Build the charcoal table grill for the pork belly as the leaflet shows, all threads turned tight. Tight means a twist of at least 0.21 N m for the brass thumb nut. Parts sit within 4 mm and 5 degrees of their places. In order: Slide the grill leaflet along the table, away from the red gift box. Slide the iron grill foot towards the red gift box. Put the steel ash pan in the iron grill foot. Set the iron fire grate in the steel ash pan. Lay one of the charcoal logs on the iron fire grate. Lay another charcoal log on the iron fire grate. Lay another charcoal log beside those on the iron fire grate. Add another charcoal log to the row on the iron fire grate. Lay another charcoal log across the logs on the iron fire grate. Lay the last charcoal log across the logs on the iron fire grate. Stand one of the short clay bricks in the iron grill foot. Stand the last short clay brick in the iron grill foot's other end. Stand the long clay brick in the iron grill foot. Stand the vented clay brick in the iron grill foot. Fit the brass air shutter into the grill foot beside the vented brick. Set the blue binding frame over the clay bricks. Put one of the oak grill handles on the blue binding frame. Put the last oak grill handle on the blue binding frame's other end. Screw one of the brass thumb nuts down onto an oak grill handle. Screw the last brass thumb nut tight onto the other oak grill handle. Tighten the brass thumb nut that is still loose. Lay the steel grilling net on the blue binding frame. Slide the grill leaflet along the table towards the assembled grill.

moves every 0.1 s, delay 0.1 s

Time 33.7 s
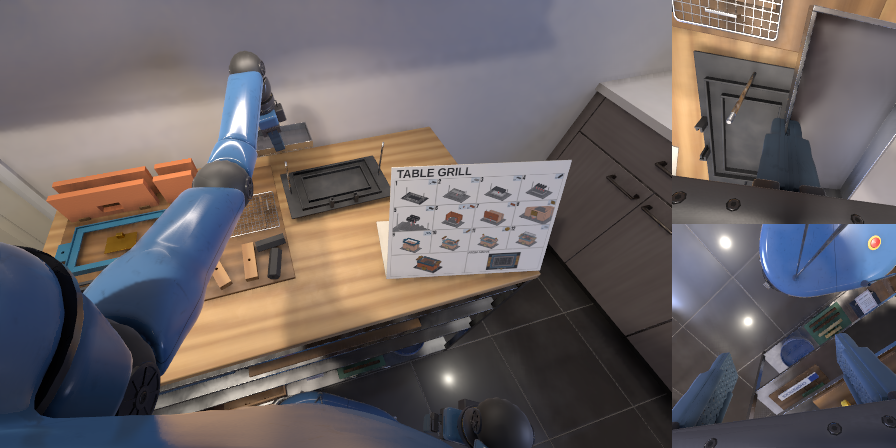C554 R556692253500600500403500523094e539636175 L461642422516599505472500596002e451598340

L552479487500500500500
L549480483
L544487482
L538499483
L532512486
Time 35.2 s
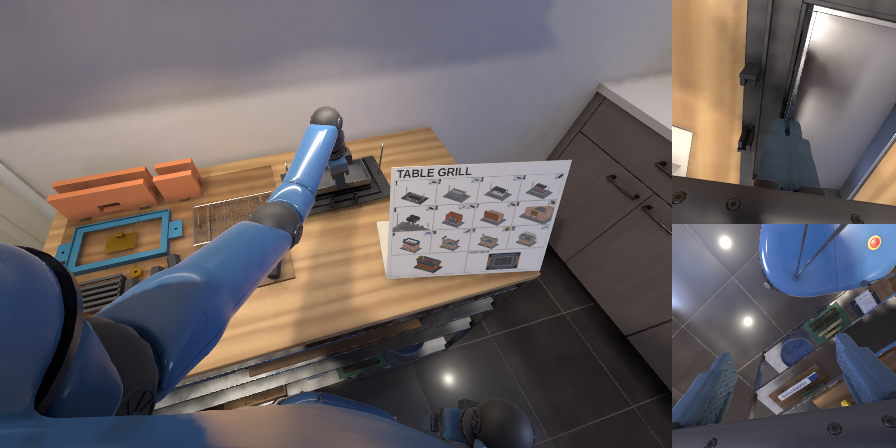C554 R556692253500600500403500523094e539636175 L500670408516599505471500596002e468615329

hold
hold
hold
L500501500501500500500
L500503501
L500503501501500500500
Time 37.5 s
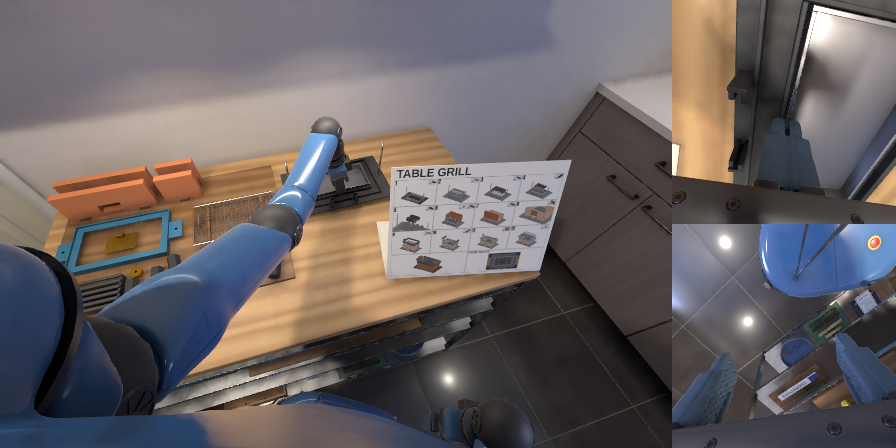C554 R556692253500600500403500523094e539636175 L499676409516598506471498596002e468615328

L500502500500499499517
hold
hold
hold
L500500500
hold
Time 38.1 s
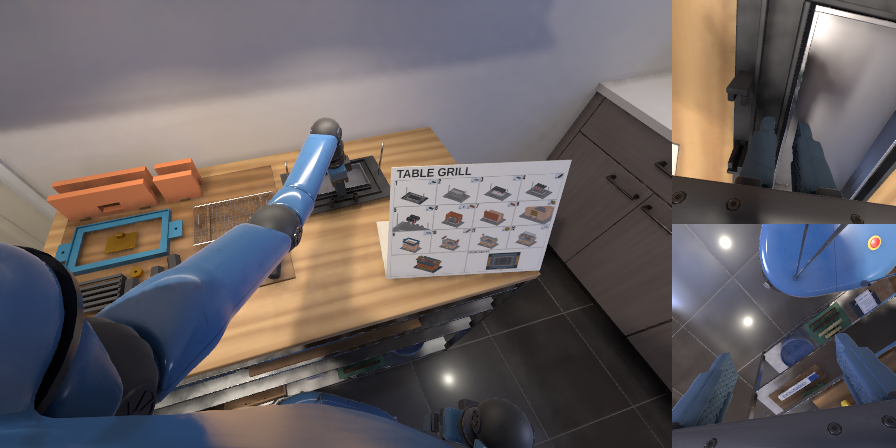C554 R556692253500600500403500523094e539636175 L500677409517598507471499596019e467615328

L500495499
L500485500
L499476499
L496473496500500501500
L489476490500500502500
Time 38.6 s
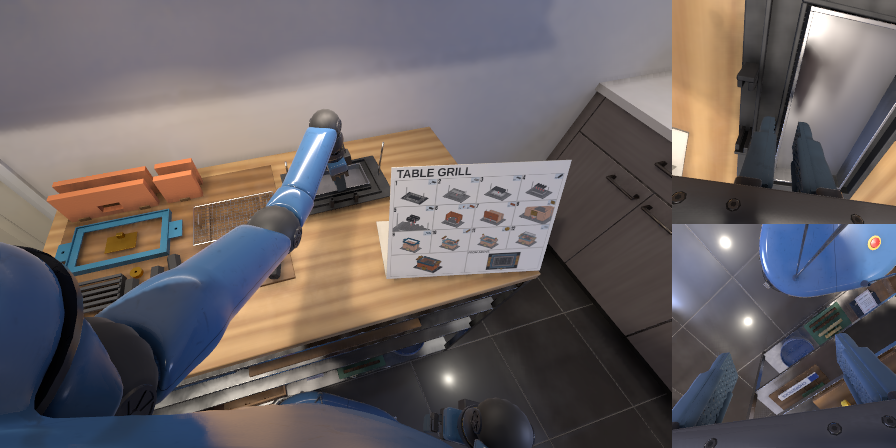C554 R556692253500600500403500523094e539636175 L499668408517598507471498596019e467617327

L479479480500500502500
L470485470500500502540
L464491465500501503540
L462496465501501503540
L462499471505500502540
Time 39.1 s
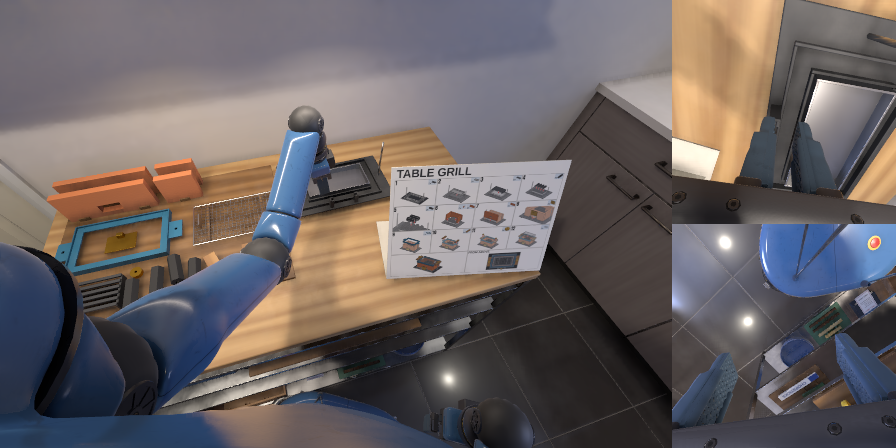C554 R556692253500600500403500523094e539636175 L483660393512599509471495596029e460632315

L460500475508499502540
L453500473510499503540
L447500469511499504536
L445500467510499505500
L445500466508500506500
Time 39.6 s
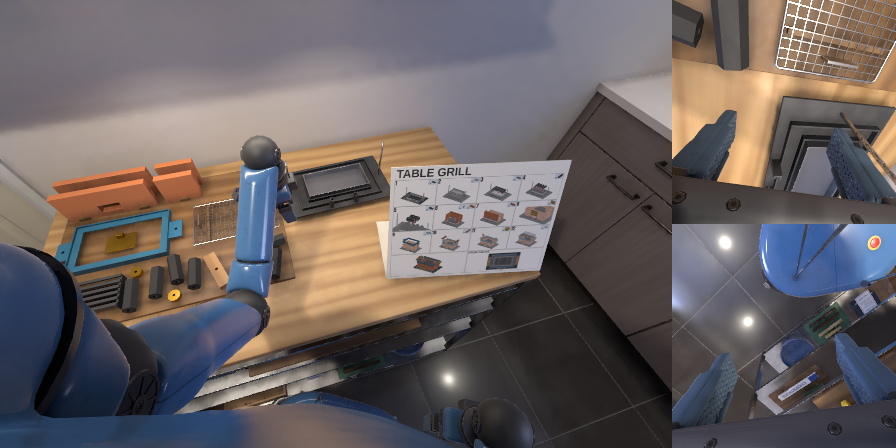C554 R556692253500600500403500523094e539636175 L456660377506596527470476592094e449647294

L444500466505500507500
L444501467503499507500
L444502467502499507500
L443503467500499508500
L442503468499499508500
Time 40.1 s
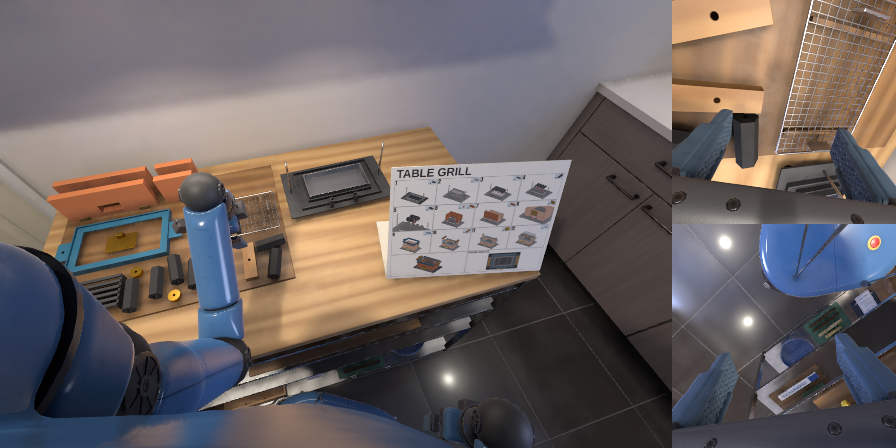C554 R556692253500600500403500523094e539636175 L426660358494594533473466590094e442653276

L442504468498499508500
L442505468496499507500
L442505468495499506500
L441505469495499506500
L441506469494499505500
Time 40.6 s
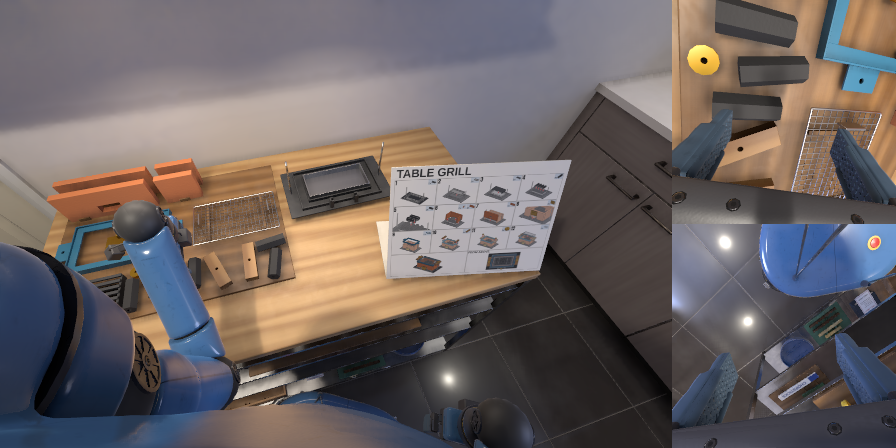C554 R556692253500600500403500523094e539636175 L394663341482594528476469592094e438654269

L441506468494499504500
L442506468494499503500
L443507467493499501500
L445508468493499500500
L449507470494499499500
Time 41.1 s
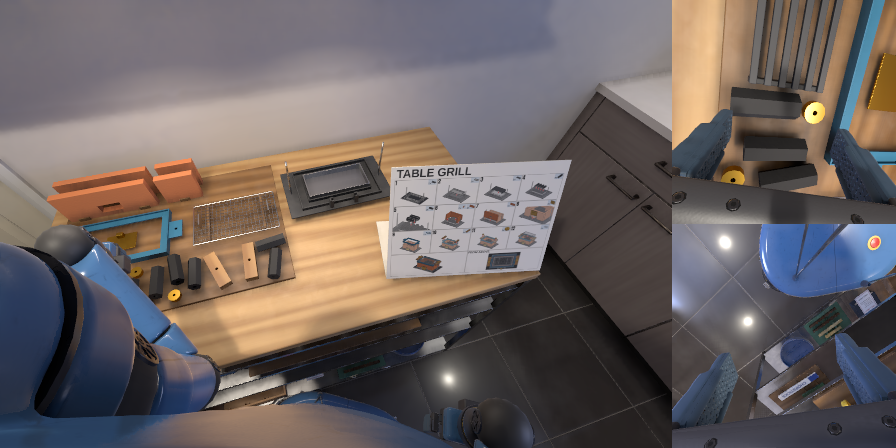C554 R556692253500600500403500523094e539636175 L364666323479596516475479594094e428653271

L456506474495500498500
L467505480496500498500
L478503487
L490501494499500500500
hold
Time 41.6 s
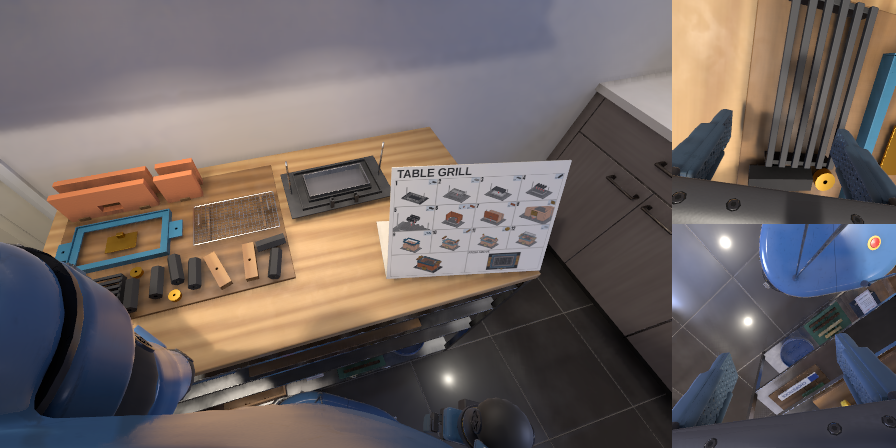C554 R556692253500600500403500523094e539636175 L348668313482598511474485595094e419650272

L500500500
hold
R500498500 L500499500
R500493500e500493500 L500494500e500493500
R500486500e500485500 L500485500e500485500
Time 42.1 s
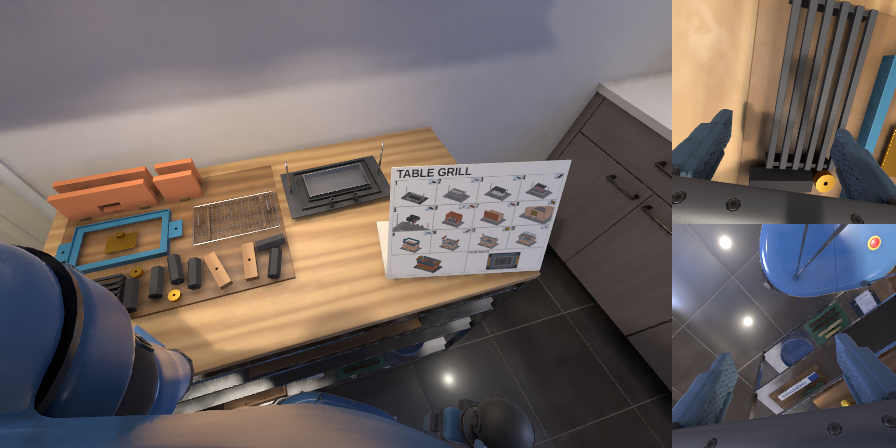C554 R556691253500600500403500523094e539636175 L348668313482598511474485596094e419650272

R500479500e500480500 L500478500e499480500
R500474500e500480500 L500474500e498479501
R500475500e500480500 L500475500e498479501
R500479500e500480500 L500479500e499480500
R500481500e500480500 L500481500e500480500
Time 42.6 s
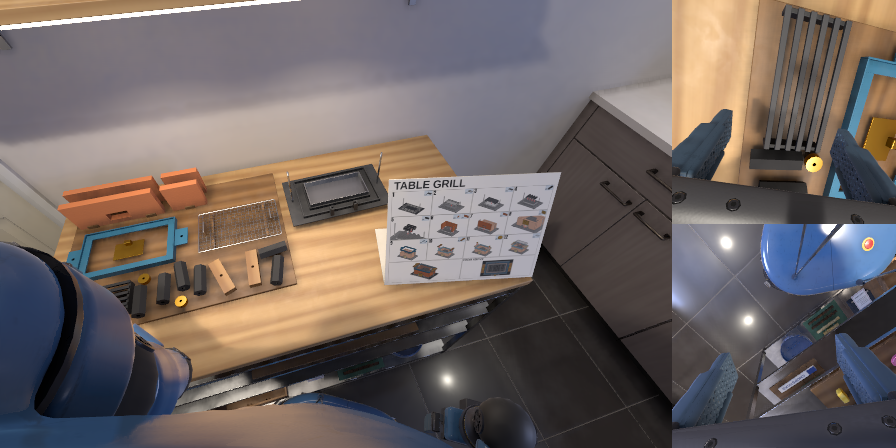C554 R556690253500600500403500523094e539637175 L348667313482598511474485596094e418650272

R500481500e500480500 L500481500e500480500
R500483500e500480500 L500483500e501480499
R500489500e499482500 L500489500e503483498
hold
hold
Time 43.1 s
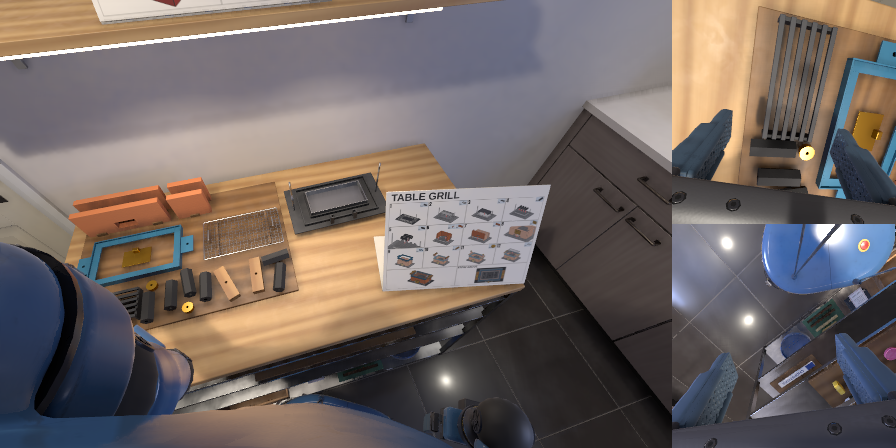C554 R556692253500600500403500523094e539637175 L348669313482598511474485596094e419650272

hold
hold
hold
L496509503499500498500
L490520506497500495500
L484532510496500492500
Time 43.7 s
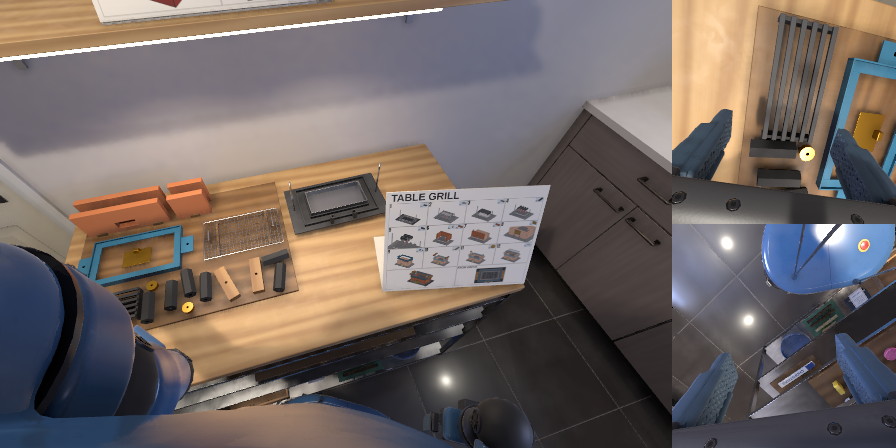C554 R556692253500600500403500523094e539636175 L347672314484598509474487596094e417649273

L480540512495500491500
L481538512495500492500
L485530510496500493500
L491521506497500496500
L496514502499500498500
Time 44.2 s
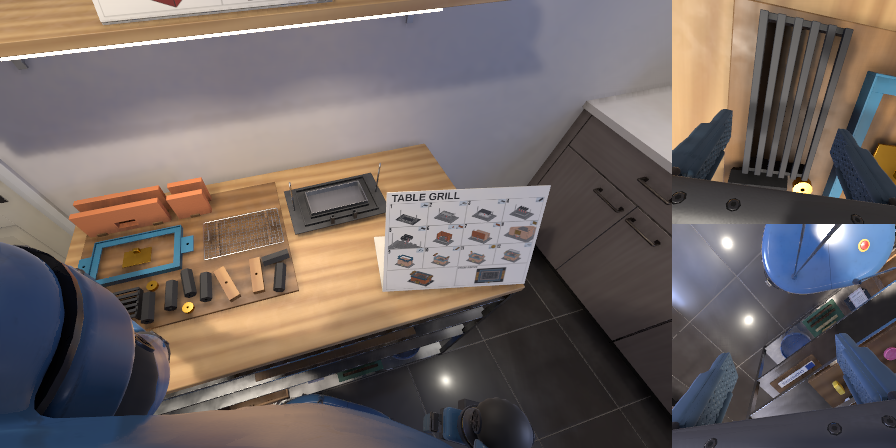C554 R556692253500600500403500523094e539636175 L338690320499600501473499596094e406643279

L499507501
hold
hold
hold
L500501500
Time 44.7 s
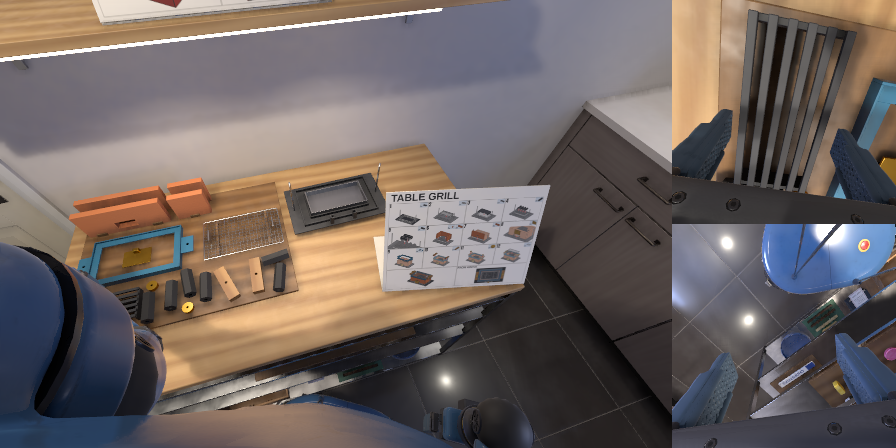C554 R556692253500600500403500523094e539636175 L337693320500600500473500596094e405642280

L500502499
L500504499500500501500
L500505499
L501506500
L500505500
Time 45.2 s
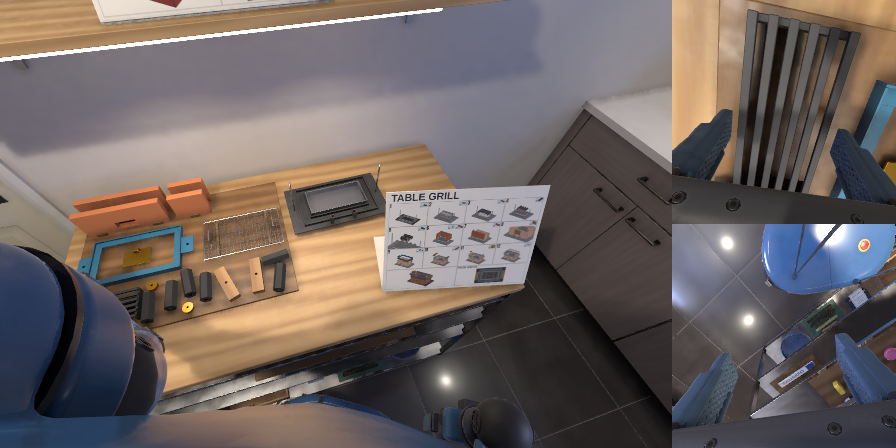C554 R556692253500600500403500523094e539636175 L337696320500600500473500596094e406643279

L500505500
L500505500
L500505500
L500503500
hold
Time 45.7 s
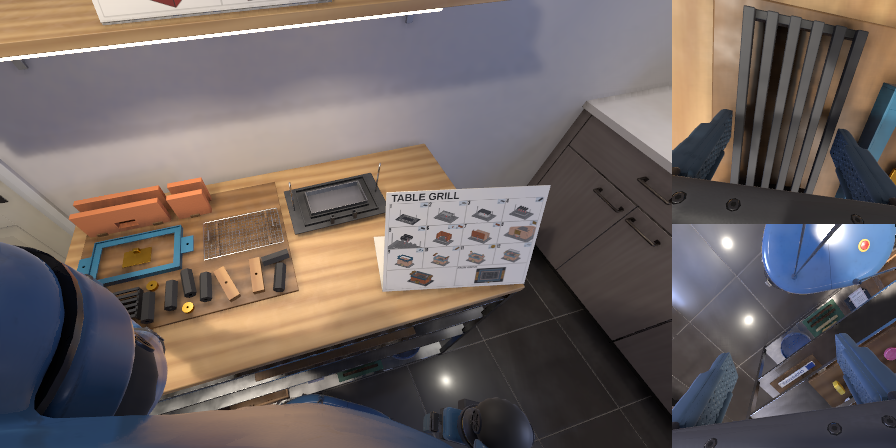C554 R556692253500600500403500523094e539636175 L337698320500600500473500596094e406643279

hold
L500500500500500500484
hold
hold
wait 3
L500495500
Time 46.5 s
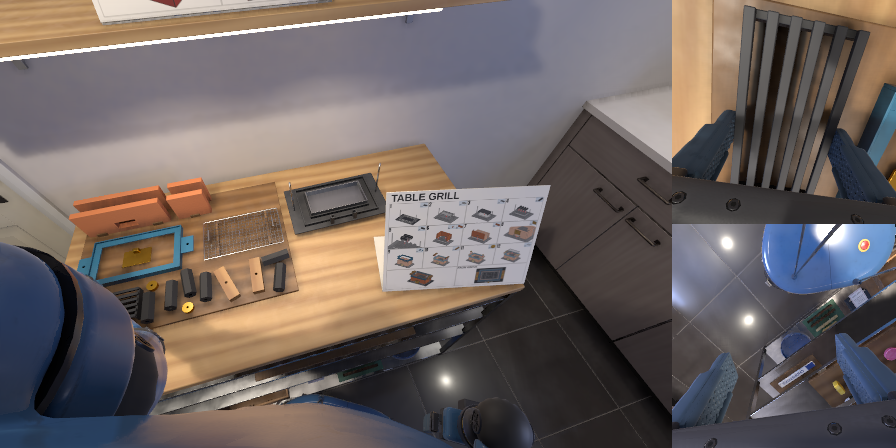C554 R556692253500600500403500523094e539636175 L337698320500600500473500596088e406643279

L500485500
L500473500
L500461500
L501459500
L500466500
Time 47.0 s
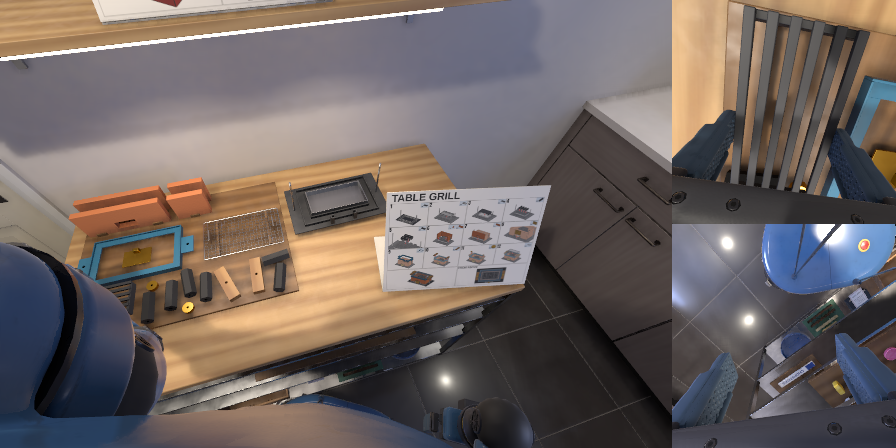C554 R556692253500600500403500523094e539637175 L337686320499600500473500596088e406643279

L500478500
L500489500
hold
hold
B501498500
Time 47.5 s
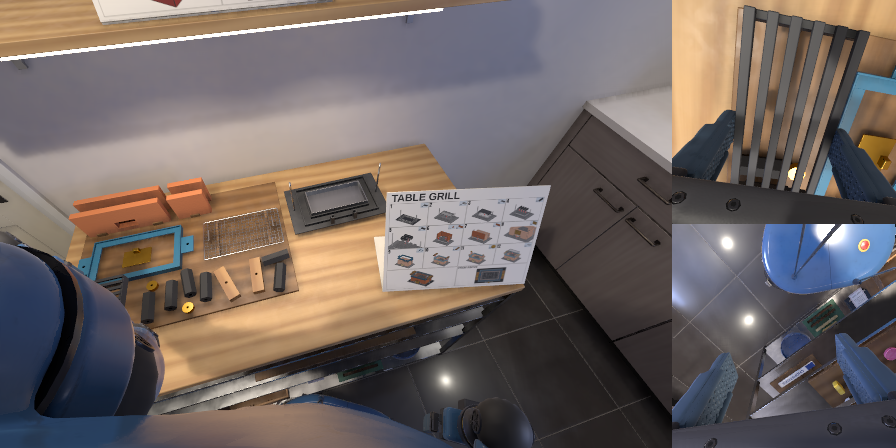C554 R556692253500600500403500523094e539636175 L337679320500600500473500596088e404641280

B505491500
B512479500
B519468499
B524459499
B527452498
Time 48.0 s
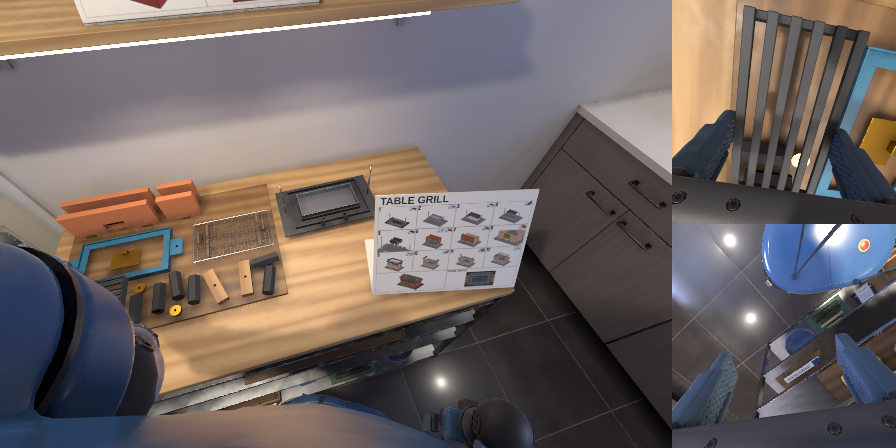C554 R557692254500600500403500523094e541636176 L338680320500600500473500596088e406641281

B530448499
B531447499
B530448499
R499499499 B528451499
B525457499
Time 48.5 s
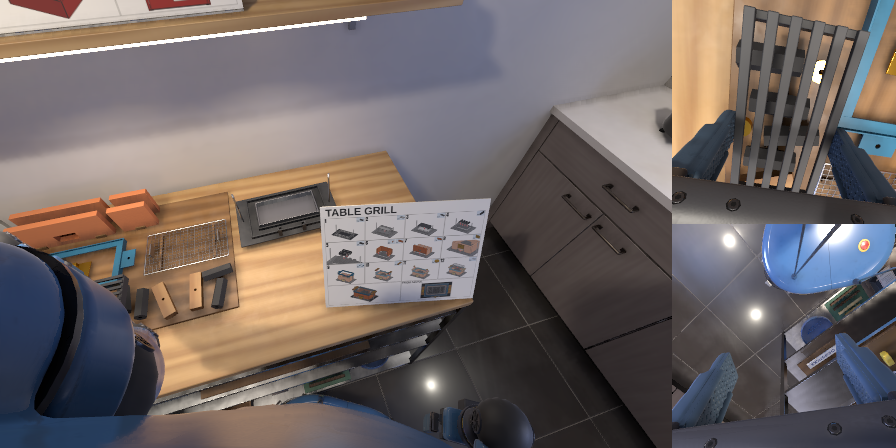C554 R556692253500600500403500523094e539636175 L337679320499600500473500596088e404641280

B521464499
B515473499
B509484500
hold
hold
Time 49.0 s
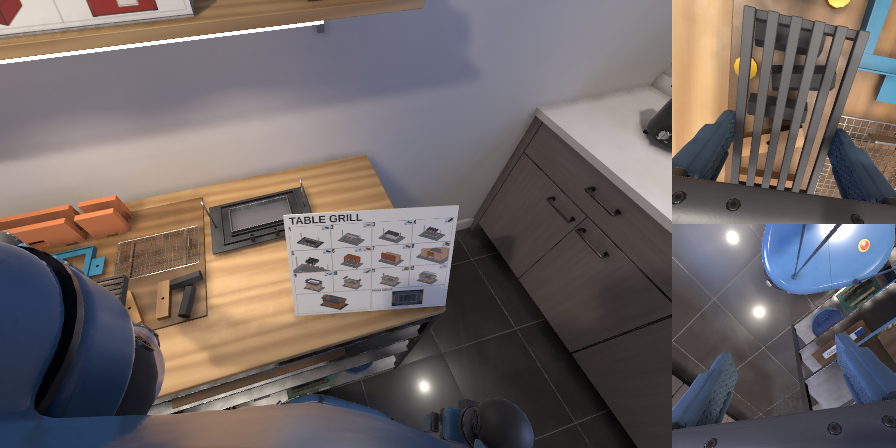C554 R555692253499600500403499523094e537636175 L337678320499600500473500596088e402641280

hold
hold
hold
hold
hold
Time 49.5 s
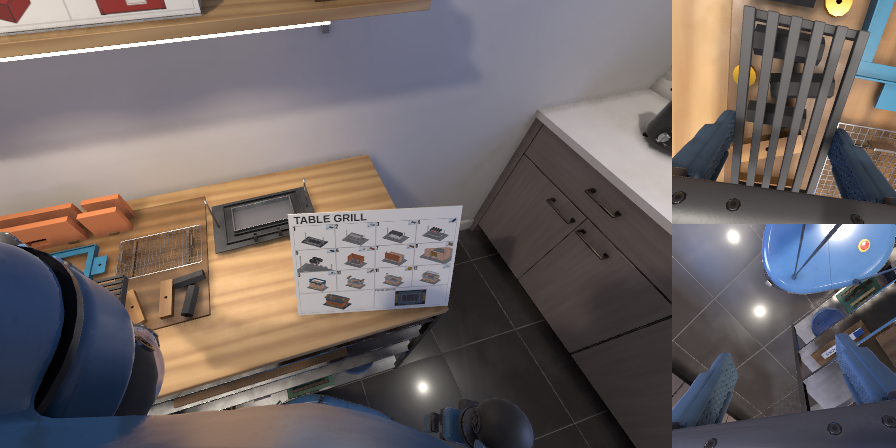C554 R556692253500600500403500523094e539636175 L337679320500600500473500596088e404641280

hold
hold
hold
L505492504
L512484510
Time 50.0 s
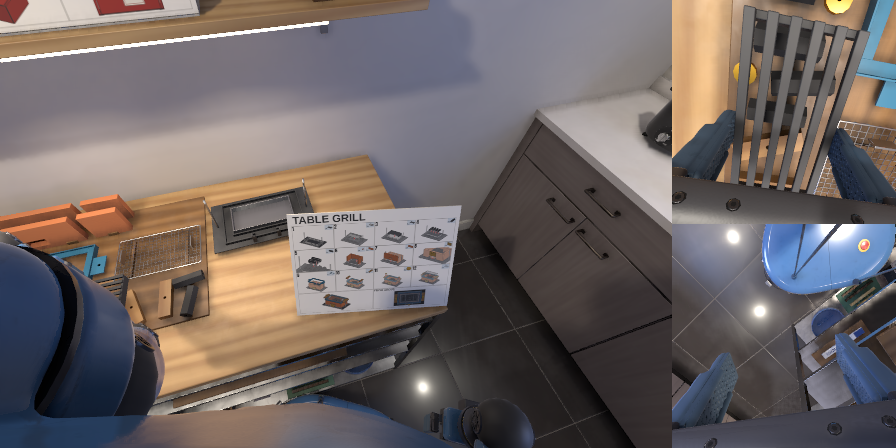C554 R557692253500600500403500523094e540636175 L338679321500600500473500596088e405641281

L517481521502500503500
L519481530504500505500
L524481538504500505500
L528480543505500504500
L532481544505500504500
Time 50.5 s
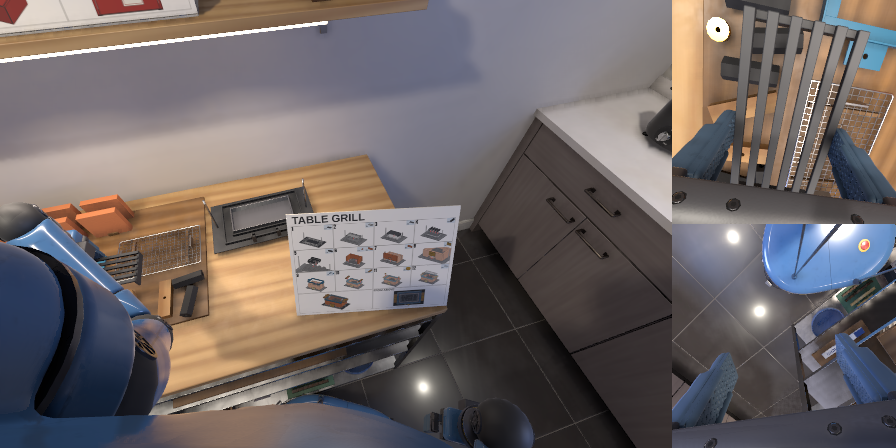C554 R556692253500600500403500523094e539636175 L350669338492599506473492596088e410642287

L534483543505500503500
L536483542505500502500
L537483541505500501500
L538483540504500500500
L538484540504500500500
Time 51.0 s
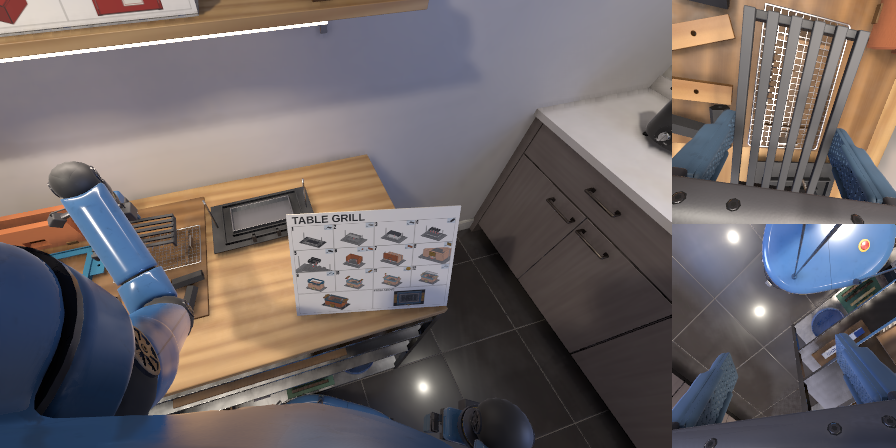C554 R556692253500600500403500523094e539636175 L369661362489598515473483595088e417641296

L539484539504500499500
L540484538503501499500
L542484536503501498500
L543485535502500498500
L543485534501500498500
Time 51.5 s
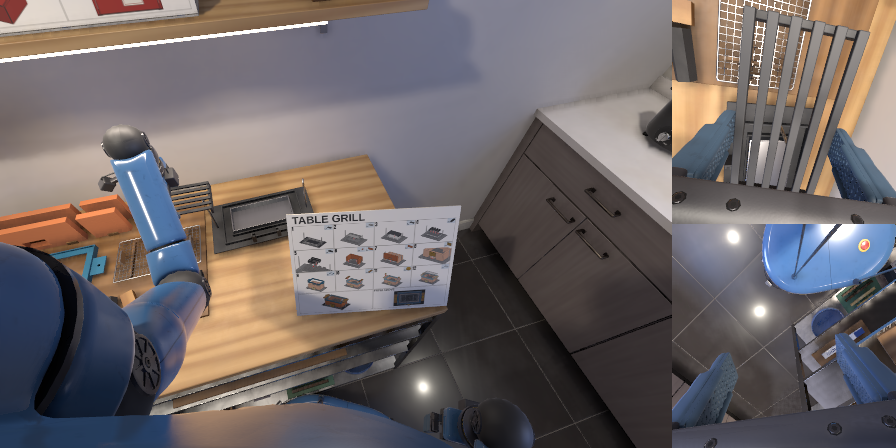C554 R556692253500600500403500523094e539636175 L392654383491598520472479594088e424636307

L544485534501500497500
L545486532500500497500
L546489529498500497500
L546497523496500497500
L544505516493500497500
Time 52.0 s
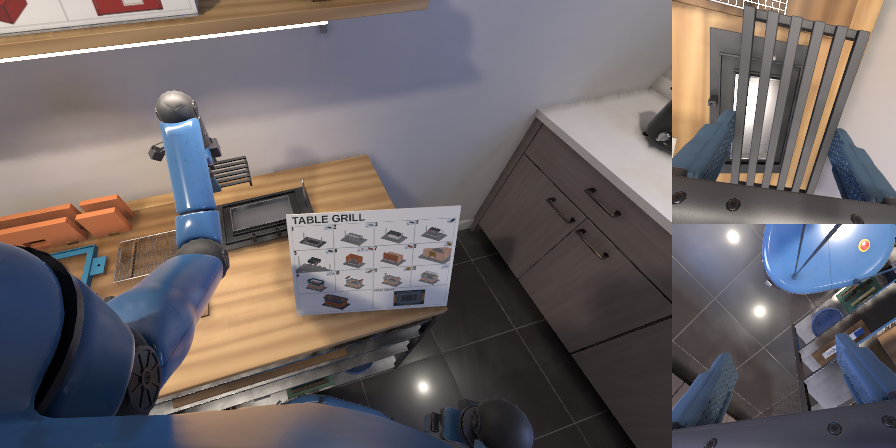C554 R556692253500600500403500523094e539636175 L416649399496599516471483594088e433627320

L537514506491500497500
L530520499490500498500
L521523497492500498500
L514524499495500499500
L510532502
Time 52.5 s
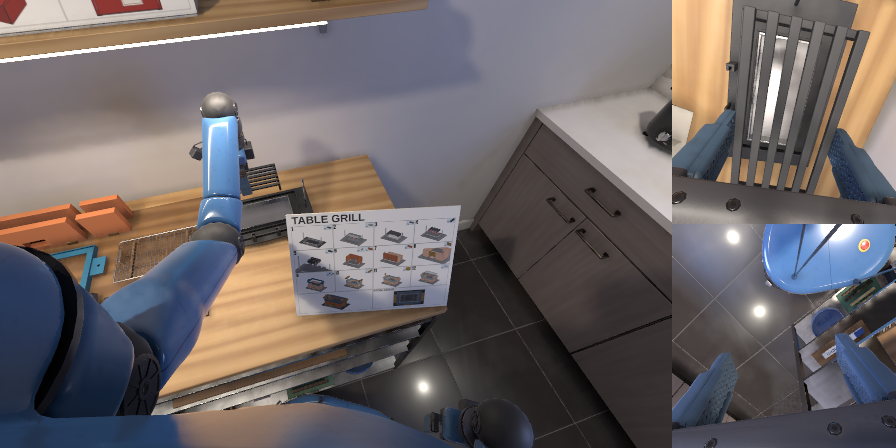C554 R556692253500600500403500523094e539636175 L431661401500600501470499595088e439624324

L508541504499500500500
L504544502
L502541501
L500532499
L500520499
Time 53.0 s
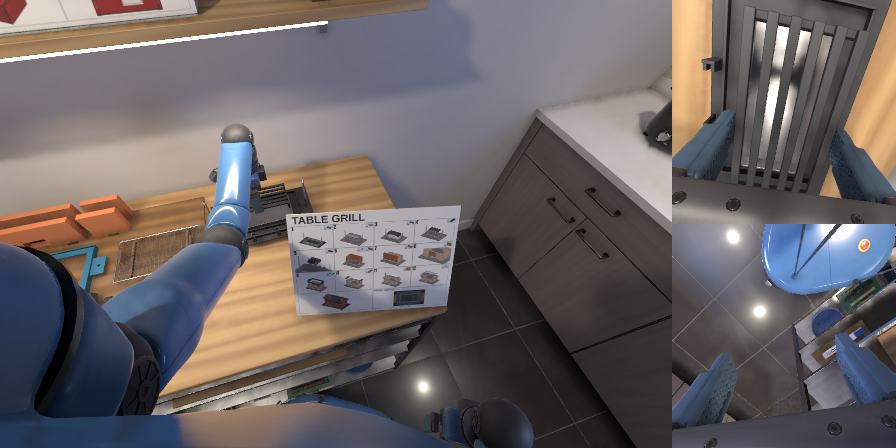C554 R556692253500600500403500523094e539636175 L434684402500600499470501596088e441625323

L500508499
hold
L500497500
hold
L500498500
L500501499
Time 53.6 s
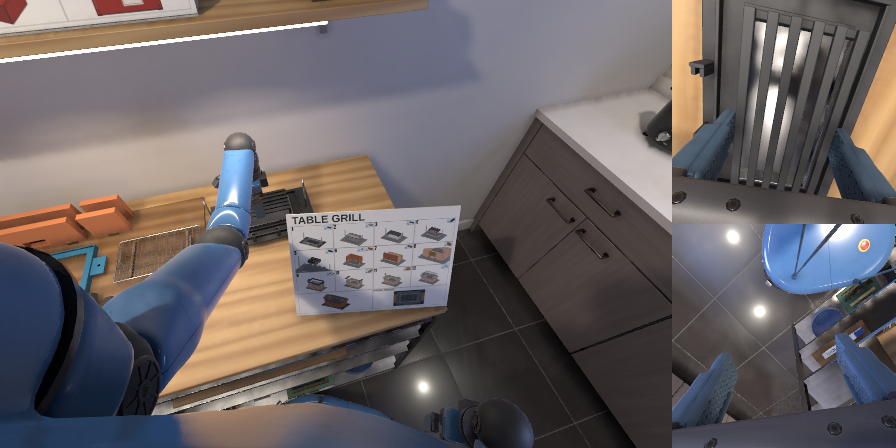C554 R556692253500600500403500523094e539636175 L434687403500600500470500596088e441625323

L501503498
L501503498
L501502499
hold
hold
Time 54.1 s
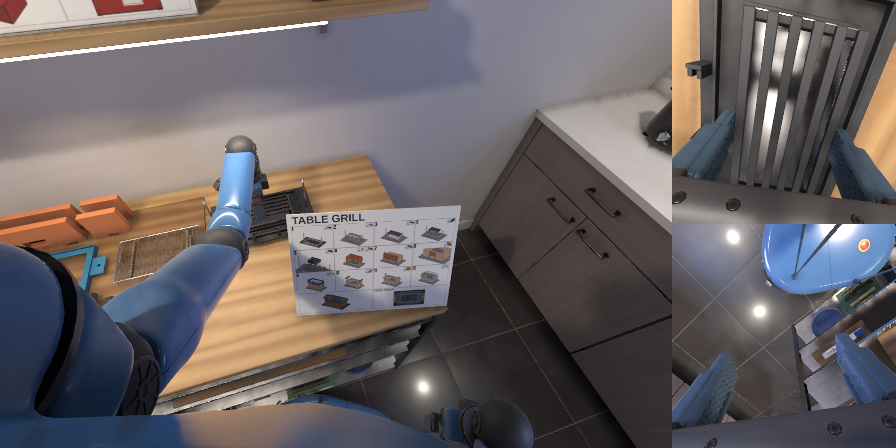C554 R556692253500600500403500523094e539636175 L434689402500600500470500596088e441626323

hold
hold
hold
L501497499
hold
L500497499
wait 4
L500499499500500499500
L500501499
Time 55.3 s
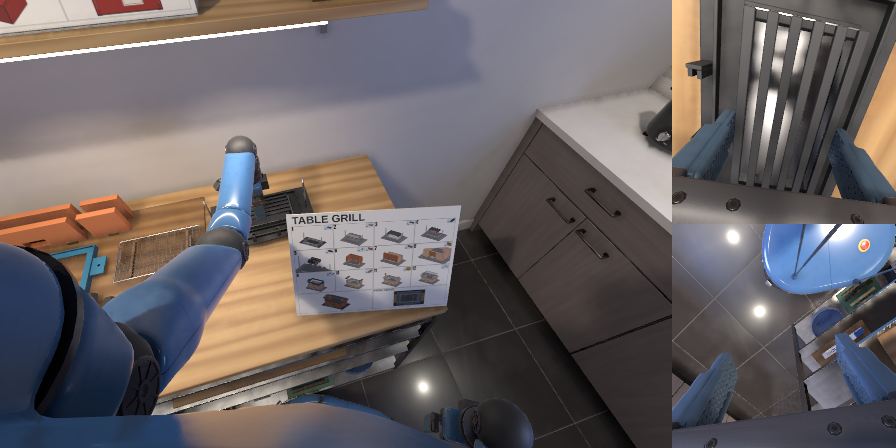C554 R556692253500600500403500523094e539636175 L434689402500600500470500596088e441626322

L500502500500500500500
L500502500
L501503499
L501503499
L500503500
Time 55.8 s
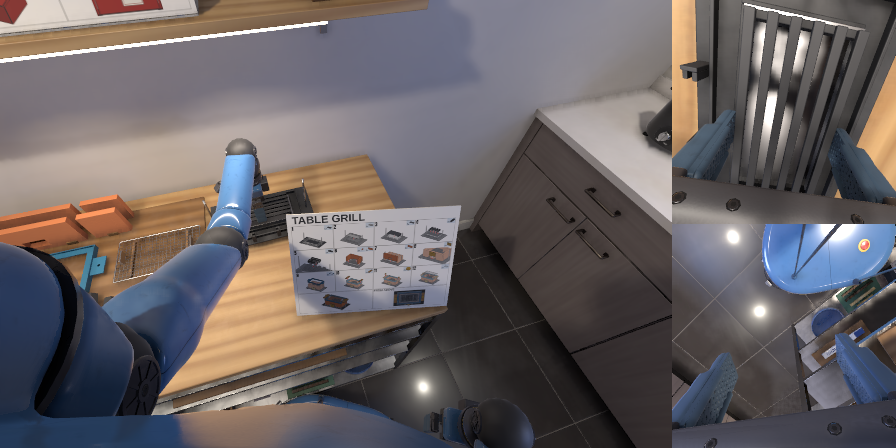C554 R556692253500600500403500523094e539636175 L434692402500600499470501596088e441626323

L500503500
L500503499
L500503499
L500502500
hold
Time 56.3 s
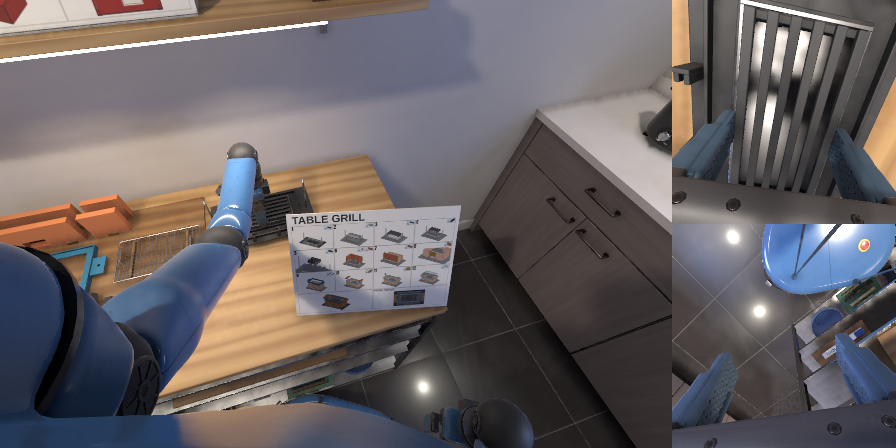C554 R556692253500600500403500523094e539636175 L434695402500600500470500596088e441625323

L501500499
hold
L500498500500500500500
hold
hold
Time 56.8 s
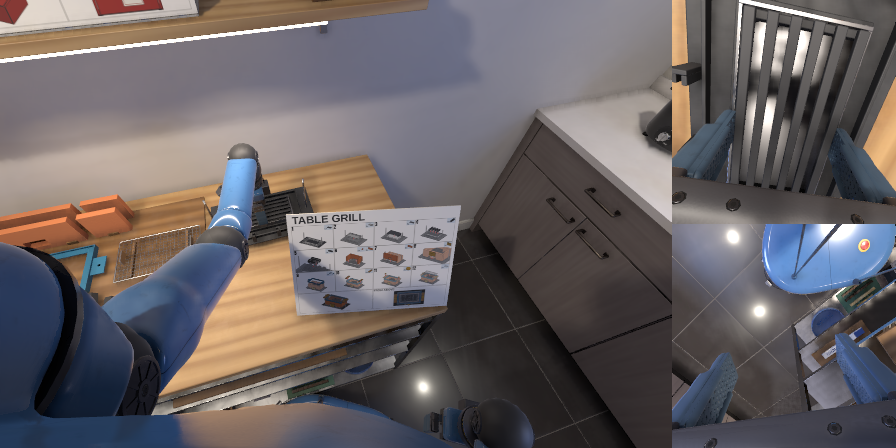C554 R556692253500600500403500523094e539636175 L434695402500600500470500596088e441625323

hold
hold
hold
L501500499499500500510
hold
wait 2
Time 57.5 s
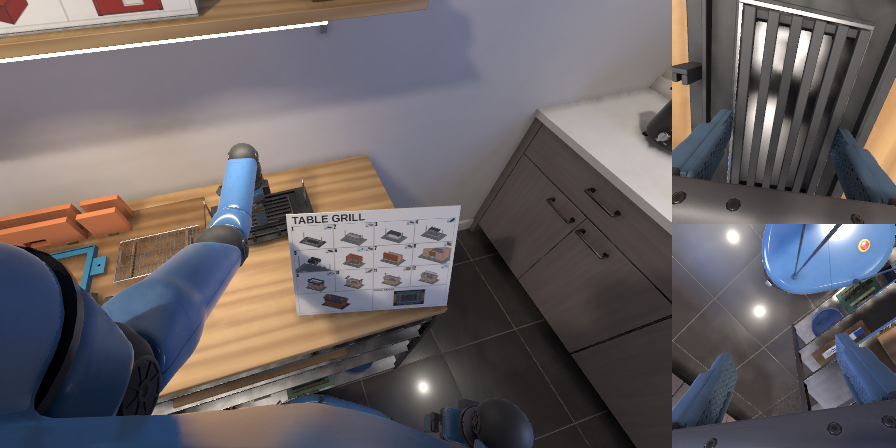C554 R556692253500600500403500523094e539636175 L434695402500600500470500596094e441625324

L500498500
L500490500
L500480499
L498478496
L495481492
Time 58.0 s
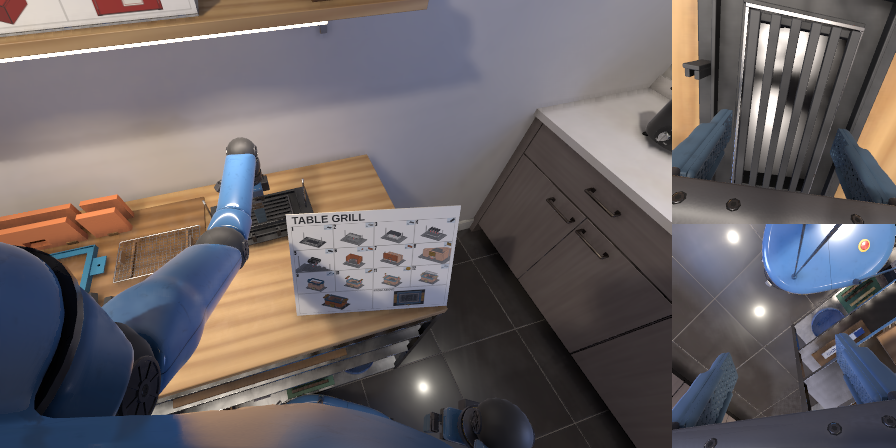C554 R556692253500600500403500523094e539636175 L434688402500600500470500596094e441626322

L488487479
L480491465
L472496453
L468498445
L467500442
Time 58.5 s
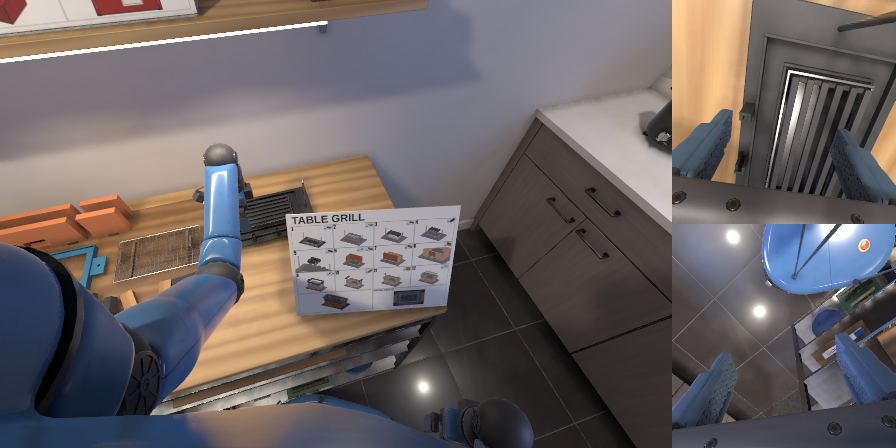C554 R556692253500600500403500523094e539636175 L422684382500600500470500595094e437641305

L467501443
L467502448500501500500
L466502453
L462502456
L456503458500500501500
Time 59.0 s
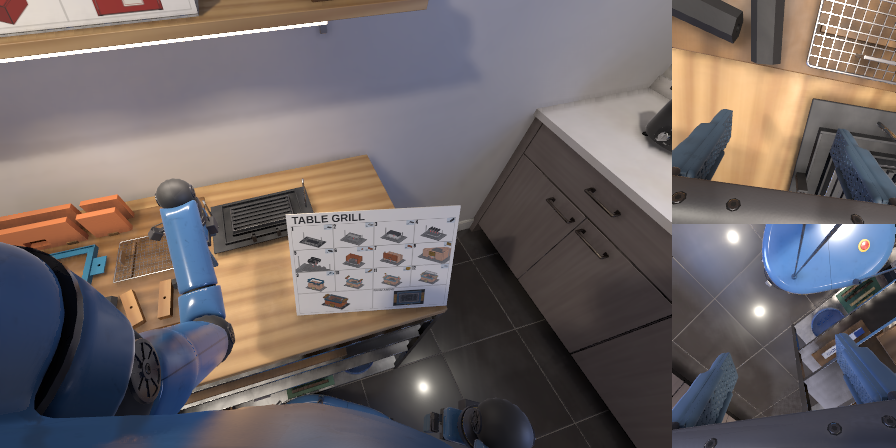C554 R556692253500600500403500523094e539636175 L403684354500600501471499596094e434650284

L452503459
L449502460500500501500
L449502464
L449502468499501500500
L450502473498501499500
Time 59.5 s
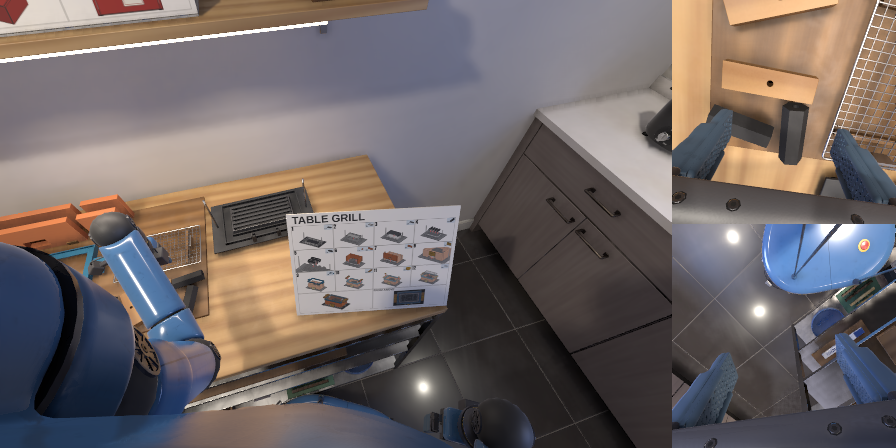C554 R556692253500600500403500523094e539636175 L376685334500600501472499596094e427651277

L450502478
L448503480
L446505480
L452507482
L462508486
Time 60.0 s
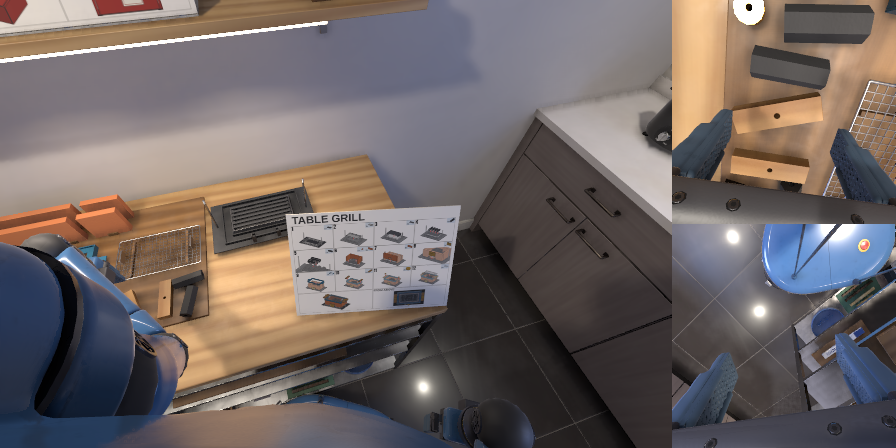C554 R556692253500600500403500523094e539636175 L349688322501600500472501596094e413646278

L477511492
L489512496
L496508499
hold
hold
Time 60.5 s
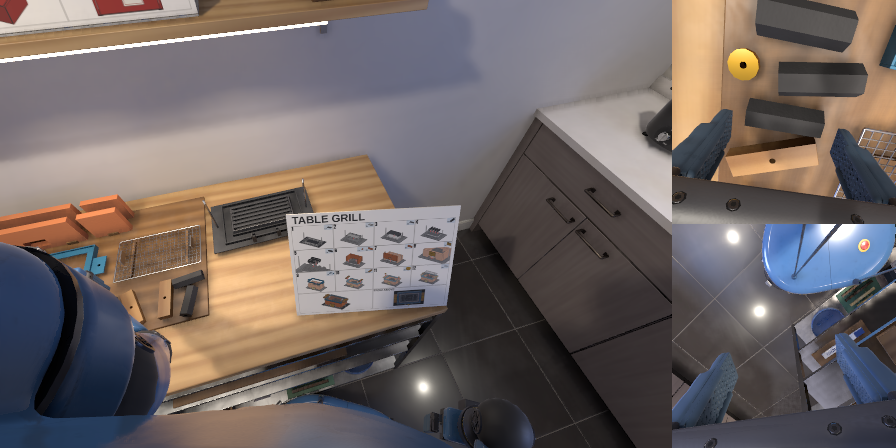C554 R556692253500600500403500523094e539636175 L342692320501600500472501596094e409645278

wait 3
L500500500
hold
L500500500
hold
hold
L500501500
L500503500500500501500
L500505500
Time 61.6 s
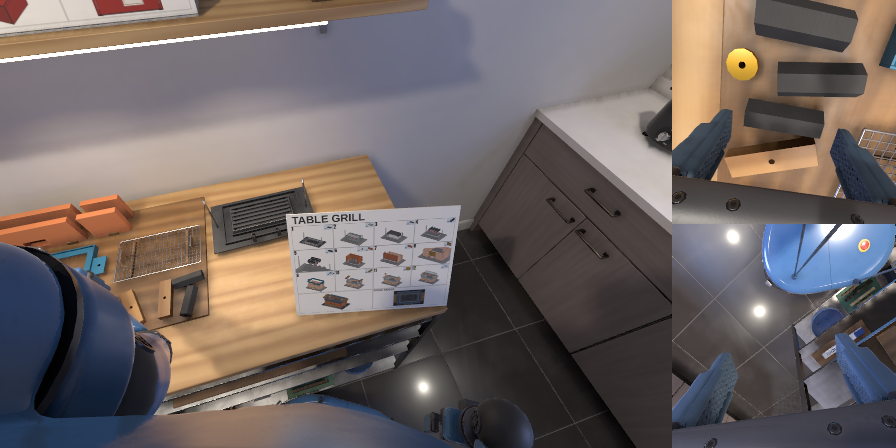C554 R556692253500600500403500523094e539636175 L342693320500600500472500596094e409645278

L500506500
L500506500
L500505500
L500505500
L500505500
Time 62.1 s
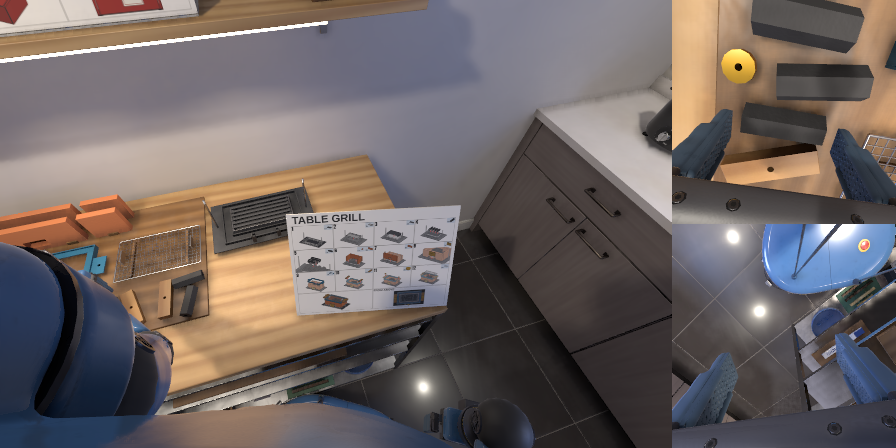C554 R556692253500600500403500523094e539636175 L342696320500600500472500596094e410645278

L501505500
L501506500
L500506500
L500505500
L500505500
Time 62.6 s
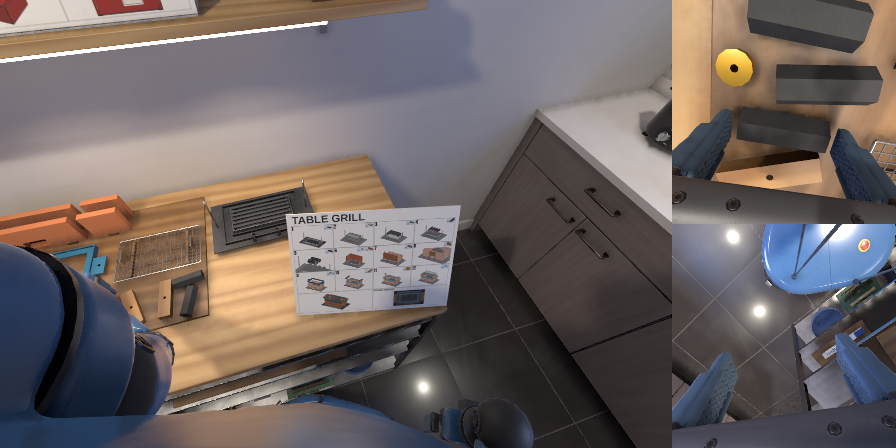C554 R556692253500600500403500523094e539636175 L342700320500600500472500596094e410645278

L500506500
L500505500
L500504500
hold
hold
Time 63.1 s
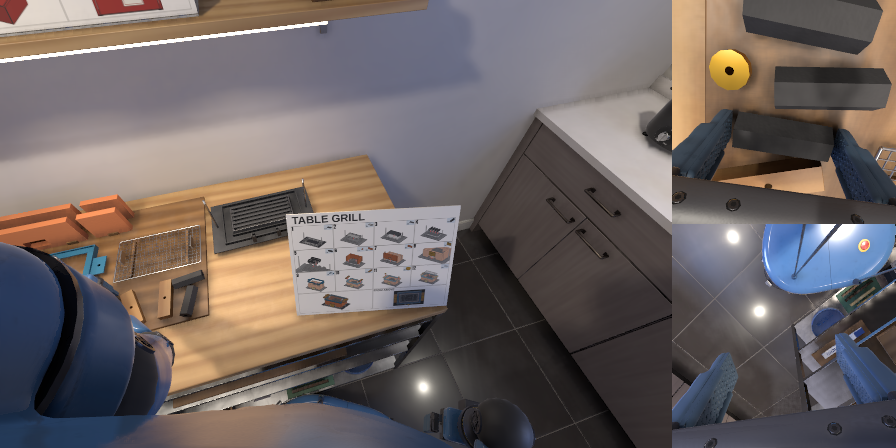C554 R556692253500600500403500523094e539636175 L342702320500600500472500596094e410645278

L500500499501500500481
hold
hold
hold
hold
